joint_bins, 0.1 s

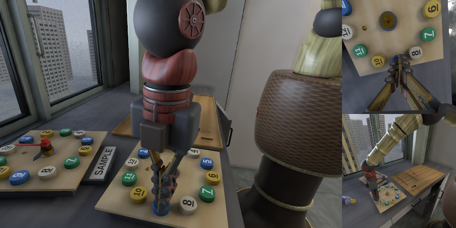R joints -60 47 26 61 0 46 -31, 388 626 77, -1 -1 -100, -100 -2 1, 0. Torso joints 263. Base. Camera 300 835 334, 33 -86 -39, -92 -38 5

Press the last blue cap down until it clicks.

128 130 129 128 128 126 128 1 128 128 128 128
